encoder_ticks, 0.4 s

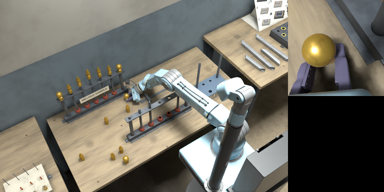R joints -10 84 -7 58 76 59 33, 751 221 17, 30 76 -57, 93 -36 0, 27. Torso joints 579. Base. Camera -380 672 1562, 55 -28 -79, -52 -85 -6
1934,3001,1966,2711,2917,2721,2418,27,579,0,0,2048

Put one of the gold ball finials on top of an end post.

1966,2883,1986,2898,2932,2729,2321,0,579,0,0,2048
